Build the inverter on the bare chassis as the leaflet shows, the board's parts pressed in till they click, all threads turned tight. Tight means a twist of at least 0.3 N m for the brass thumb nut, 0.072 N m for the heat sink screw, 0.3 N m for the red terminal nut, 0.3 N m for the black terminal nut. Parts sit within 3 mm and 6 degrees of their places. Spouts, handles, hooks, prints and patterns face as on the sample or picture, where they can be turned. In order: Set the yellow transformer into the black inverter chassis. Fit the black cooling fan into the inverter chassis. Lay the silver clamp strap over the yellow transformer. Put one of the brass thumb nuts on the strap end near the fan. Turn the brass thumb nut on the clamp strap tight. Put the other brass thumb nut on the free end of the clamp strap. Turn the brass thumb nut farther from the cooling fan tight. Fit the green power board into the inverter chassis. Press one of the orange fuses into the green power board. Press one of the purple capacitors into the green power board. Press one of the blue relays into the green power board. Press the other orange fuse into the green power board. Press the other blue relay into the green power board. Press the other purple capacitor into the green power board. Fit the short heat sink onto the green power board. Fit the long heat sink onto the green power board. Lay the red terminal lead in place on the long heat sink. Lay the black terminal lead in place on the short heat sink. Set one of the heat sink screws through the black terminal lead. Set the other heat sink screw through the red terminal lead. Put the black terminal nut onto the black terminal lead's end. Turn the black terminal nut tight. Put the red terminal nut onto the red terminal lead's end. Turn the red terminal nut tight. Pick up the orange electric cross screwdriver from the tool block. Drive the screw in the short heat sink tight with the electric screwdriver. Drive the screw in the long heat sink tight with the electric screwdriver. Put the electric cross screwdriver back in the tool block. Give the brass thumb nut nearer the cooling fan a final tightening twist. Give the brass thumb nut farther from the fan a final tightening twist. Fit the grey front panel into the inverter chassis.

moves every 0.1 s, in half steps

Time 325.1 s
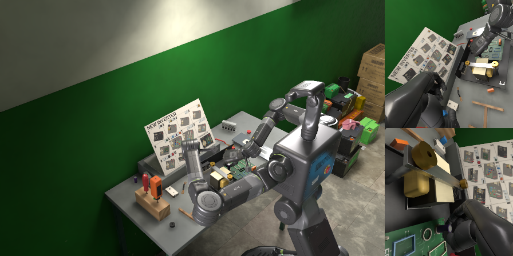C535 R549825630501589545400498507003t514535623i516560626m506545563r490543556l478542551e618757667 L501773567501600500500500400027t516482607i516424607m506457574r490460566l479461560e513734468

R506508501t508539478i510455471
R508510502
R508510502
hold
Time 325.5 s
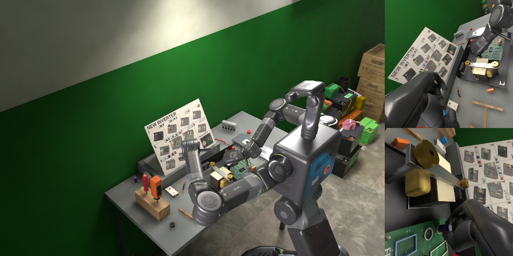C535 R549826630501589545400497507002t514536622i515561626m506545562r490543556l478542551e618757667 L501773567501600500500500400027t516482607i516424607m506457574r490460566l479461560e513734468

hold
R508510502
R513512501
R513512501499500498500t508537480i511453470
hold
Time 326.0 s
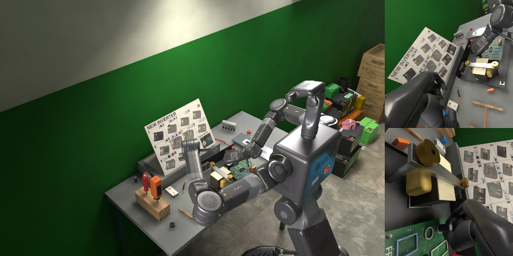C535 R549826630500589545400496507002t514537622i515563626m506545562r490543556l478542551e619758668 L501773567501600500500500400027t516482607i516424607m506457574r490460566l479461560e513734468

hold
R513514501t508534481i511451469
R514514500
R514514500
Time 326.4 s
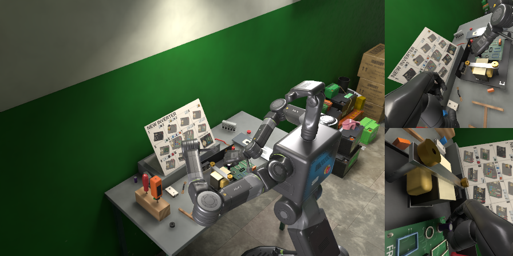C535 R550826630500589545400496507001t514538622i515564626m506545562r490543556l478542551e619758668 L501773567501600500500500400027t516482607i516424607m506457574r490460566l479461560e513734468

hold
hold
Rt504518493i505471489
R512510500t500499500i500499500
Ri500501500
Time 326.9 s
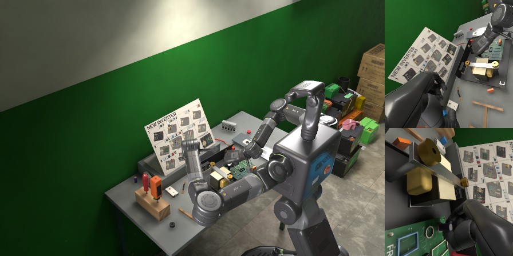C535 R550826630500589545400496507002t514537622i516565626m506545562r490543556l478542551e619758668 L501773567501600500500500400027t516482607i516424607m506457574r490460566l479461560e513734468

R510506501t500499500i499501500
Rt500497500i500500499
Rt500496500
Rt500492501i500501499m500499504r500499504l501498502
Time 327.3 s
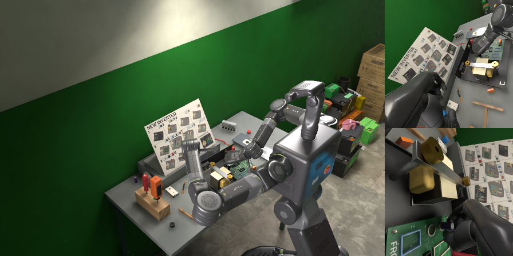C535 R551827629501590544400498507007t514535622i515570626m506545562r490543556l478542551e619758668 L501773567501600500500500400027t516482607i516424607m506457574r490460566l479461560e513734468

Rt501493502i501499499m500498507l500499503
R503496501t501494502m500499508r500498507l501498506 L501498497
R503476501t501496501i501497499m500500506l500499504 L486496483
R500452500498500501500m500500505r499501503 L471496469
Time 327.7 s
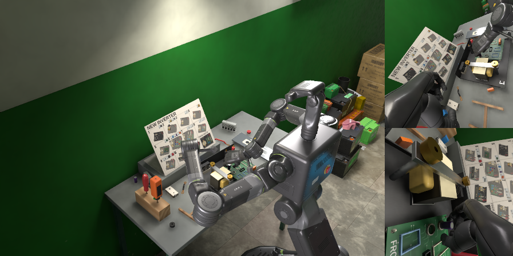C535 R551826630501590544400498507015t515528624i515571626m506544571r490541563l479540556e619757668 L500773566500600500500500400027t516482607i516424607m506457574r490460566l479461560e514735467

R488438503493508504500i500496499m500500502r500500502l500500502e496464505 L467496464
R474436507489518505500m500500502r500500502 L473496470
R462454510484524505500i499499500 L486496483
R456476514481530507500r500499501l500500501
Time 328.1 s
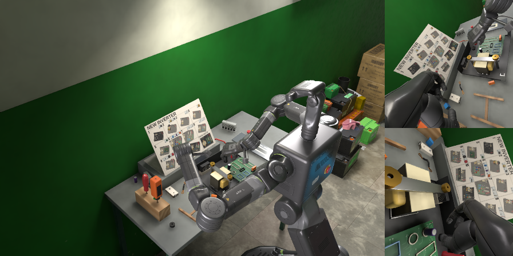C535 R546814630503593537402496519014t515527624i515568625m506543573r490541565l478540558e618752669 L494772559501600500500500400027t516482607i516424607m506457574r490460566l479461560e516737464

R455486515479532509500r500499501 L501498502
R454488513479530509500
R455488512479530509500
R455488512479532509500l501499501e476504485
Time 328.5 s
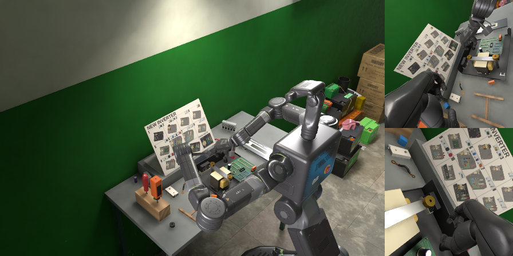C535 R536812633504598521409495542014t515527624i515568625m506543574r490540566l478540559e615755666 L493772560501600500500500400027t516482607i516424607m506457574r490460566l479461560e516737464

R456490514481530507500e476504485
R456488514481530507500
R458490513481530507500
R462494510484526508500
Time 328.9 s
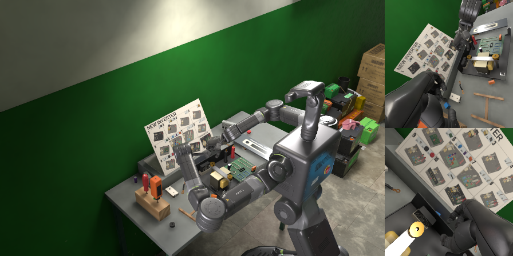C535 R527810635503600507420498559014t515527624i515568625m506543574r490540566l479539560e610756663 L493772559501600500500500400027t516482607i516424607m506457574r490460566l479461560e516738464

R473508510487518506500
R487522506493510504500
R497518502
hold
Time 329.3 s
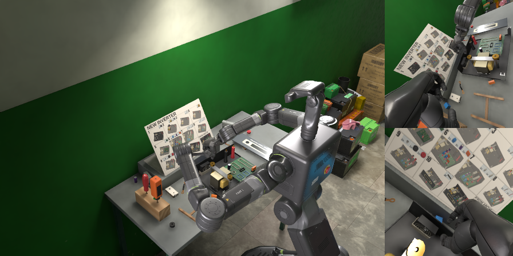C535 R521813636500600499427500569014t515527624i515568625m506543574r490540566l479539560e608759660 L493772560501600500500500400027t516482607i516424607m506457574r490460566l479461560e516738464

hold
hold
L503498501
hold
L506498501
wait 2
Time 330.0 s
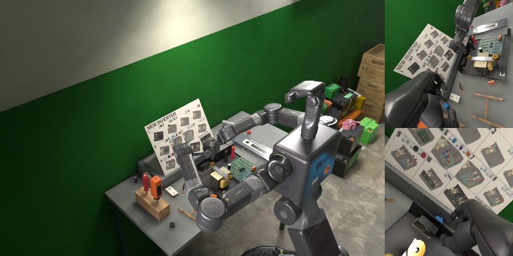C535 R521813636500600500427500569014t515527624i515568625m506543574r490540566l479539560e608759660 L494773560501600500500500400027t516482607i516424607m506457574r490460566l479461560e516738464

hold
R503510501500502500500t500495500i500504500
R503520501
R503526498
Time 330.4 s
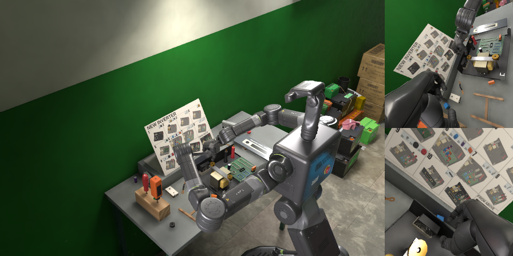C535 R521816636500600500428500569020t515522624i515571625m506543574r490540566l479539560e608761660 L494773560501600500500500400027t516482607i516424607m506457574r490460566l479461560e516738464

R503524498 L503496501
R503520498
R505514497
R508508495
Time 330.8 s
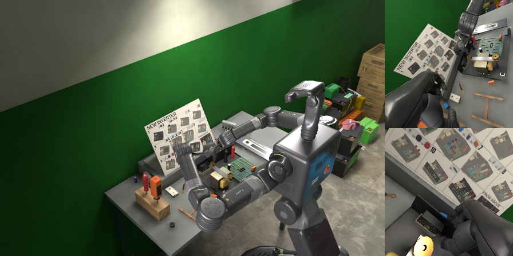C535 R522820635500600500428500569021t515522624i515572625m506543574r490540566l479539560e608763659 L494772560501600500500500400027t516482607i516424607m506457574r490460566l479461560e516738464

R512502492e500496500
R513498491
R512498490i500498500
R514498489
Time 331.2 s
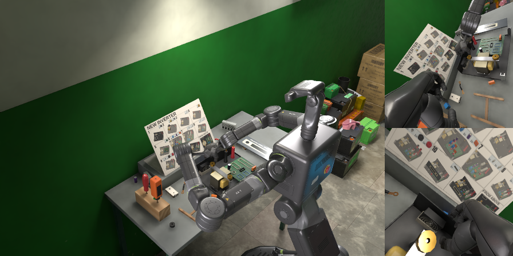C535 R523820634499600500428500569024t515522624i514578626m506543574r490540566l479539560e609763659 L493772560501600500500500400027t516482607i516424607m506457574r490460566l479461560e516737464

R516498488i501493500
R516500488i501490500
R517500486i501486499
R519500485i501482499
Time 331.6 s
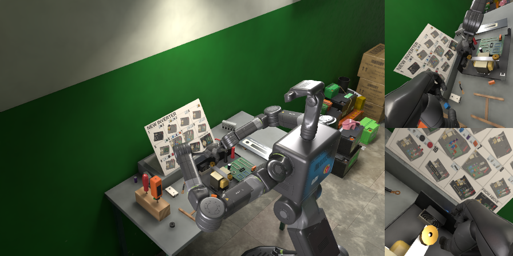C535 R525820632499600500428499569028t515521624i514586626m506543574r490540566l479539560e609763660 L493772560501600500500500400027t516482607i516424607m506457574r490460566l479461560e516738464

R518500484i502478498
R520500483i502474497
R523502480i502470496
R525502479i503465495
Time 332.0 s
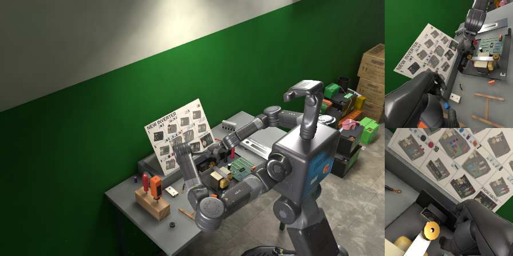C535 R526820631499600500428499569031t515521624i514592625m506543574r490540566l479539560e610764660 L493773560501600500500500400027t516482607i516424607m506457574r490460566l479461560e516738464

R525500477i503460494
R527500476i504455493
R528500473i504451491
R531500471i504449490
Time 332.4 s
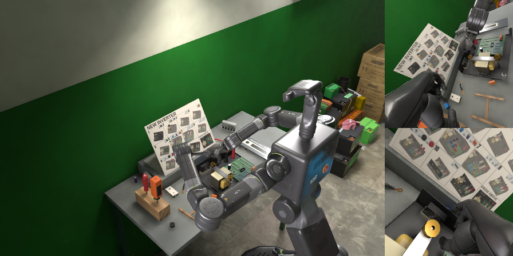C535 R527820630499600501428499570033t515521624i515594625m506543574r490540566l479539560e611764660 L493773560501600500500500400027t516482607i516424607m506457574r490460566l479461560e516738463

R530500469i504448490
hold
R523500476
hold
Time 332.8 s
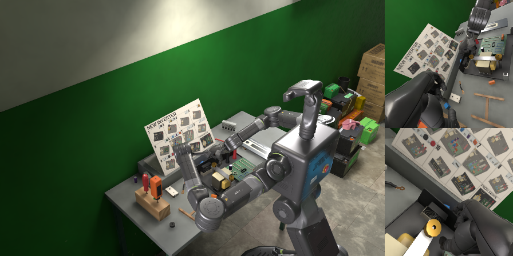C535 R529820629499600500428499570033t515521624i512596624m506543574r490540566l479539560e611765661 L493772560501600500500500400027t516482607i516424607m506457574r490460566l479461560e516738463

hold
hold
hold
hold
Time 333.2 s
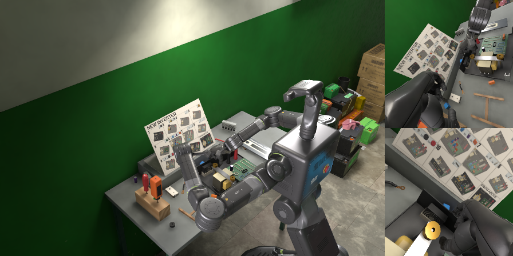C535 R530820629499600500428499570031t515521624i512591625m506543574r490540566l479539560e611765660 L493772560501600500500500400027t516482607i516424607m506457574r490460566l479461560e516738463

hold
hold
hold
hold
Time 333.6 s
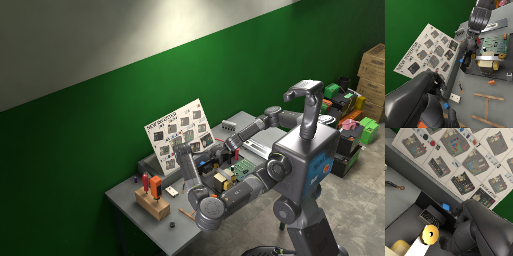C535 R530820629499600501428499570027t515522624i513584626m506543574r490540566l479539560e611765660 L493772560501600500500500400027t516482607i516424607m506457574r490460566l479461560e516738463

hold
hold
hold
hold
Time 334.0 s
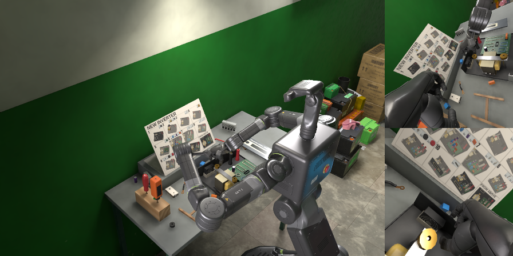C535 R530820629499600501428499570024t515522624i513578626m506543574r490540566l479539560e611765660 L493772560501600500500500400027t516482607i516424607m506457574r490460566l479461560e516738463

hold
hold
hold
hold
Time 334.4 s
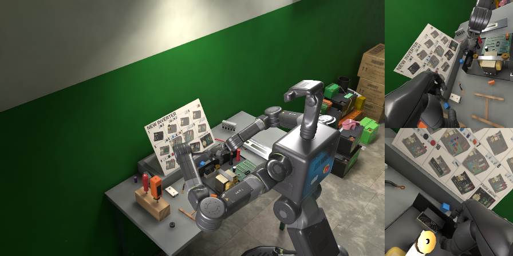C535 R530820628499600501428499570022t515522624i514575625m506543574r490540566l479539560e611765660 L493772560501600500500500400027t516482607i516424607m506457574r490460566l479461560e516738464

hold
hold
hold
hold
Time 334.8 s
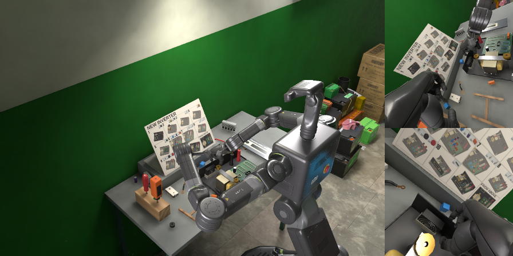C535 R530820628499600501428499570021t515522624i514572625m506543574r490540566l479539560e611765660 L493772560501600500500500400027t516482607i516424607m506457574r490460566l479461560e516738464

hold
hold
Ri505473491
Ri505474491
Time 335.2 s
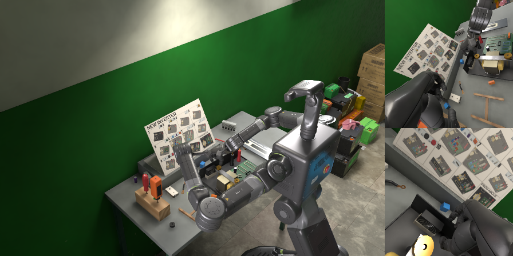C535 R530821628499600500428499570019t515522624i515569625m506543574r490540566l479539560e611765660 L493772560501600500500500400027t516482607i516424607m506457574r490460566l479461560e516738464

Ri505476492
hold
Ri502478492
Ri501480493
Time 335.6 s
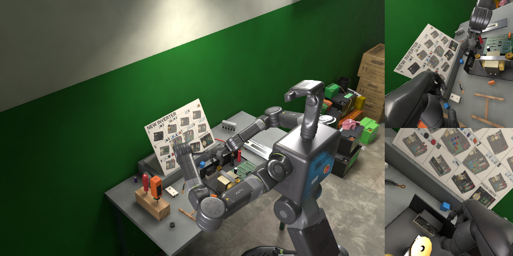C535 R531821628500600500429499570018t515522624i518566625m506543574r490540566l479539560e611765660 L494772560501600500500500400027t516482607i516424607m506457574r490460566l479461560e516738464

Ri501481493
Ri501482494
Ri500484495
Ri500485495
